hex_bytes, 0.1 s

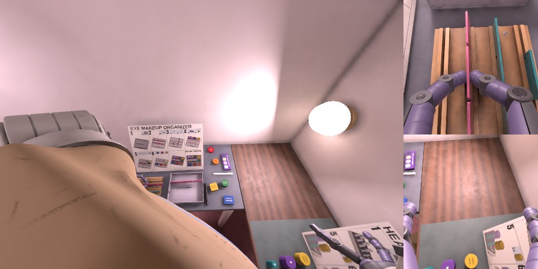R 417 493 50, 10 64 76, 99 0 -13, 126, tips 0 -74 146, 0 74 147. L -322 765 299, 67 74 2, 3 0 -100, 0, tips 0 6 145, 0 -10 147. Base. Head 42 48. Camera 793, 0 74 67, 100 0 0

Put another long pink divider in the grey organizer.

8008008008008008000008008008008008008008338077B6800800800FFF800800800800800800800800800800800
